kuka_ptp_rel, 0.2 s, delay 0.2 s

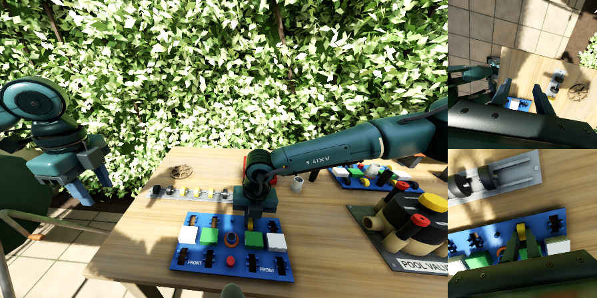R joints 109 23 -118 112 -81 65 85, 388 -64 41, 1 0 -100, -4 -100 0, 15. L joints 120 73 -100 122 108 -102 -42, 347 310 193, -1 0 -100, 100 -3 -1, 45. Torso joints 291. Base. Camera 119 4 460, 85 4 -53, 5 -100 0

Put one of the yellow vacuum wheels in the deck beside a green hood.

R: PTP_REL {A1 0.02, A2 -0.03, A3 -0.07, A4 0.23, A5 -0.35, A6 -0.20, A7 0.35}
R: GRIP(25.7)
